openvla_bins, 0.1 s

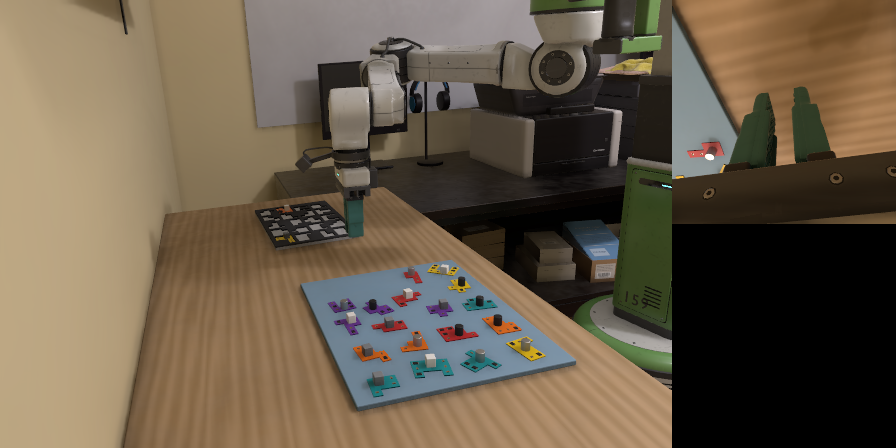R 35 8 1034, 6 95 31, -16 -30 94, 19. Base. Camera 404, -6 -95 -32

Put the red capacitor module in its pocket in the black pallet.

141 132 117 128 132 128 51 128 128 128
